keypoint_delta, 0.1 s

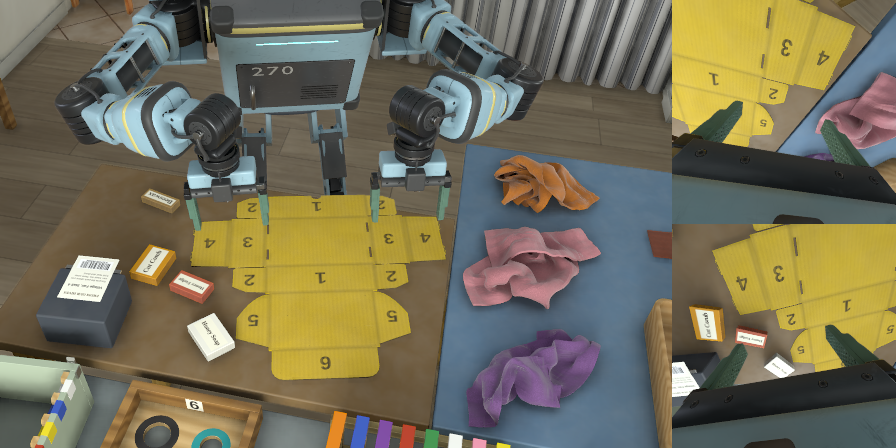R -166 892 920, 7 100 -5, 100 -7 7, 110. L 153 895 947, 1 99 -14, 100 0 8, 110. Camera 1033, 2 70 72, 100 -2 0

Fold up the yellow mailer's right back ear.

R507507497500500500500500500 L477505496
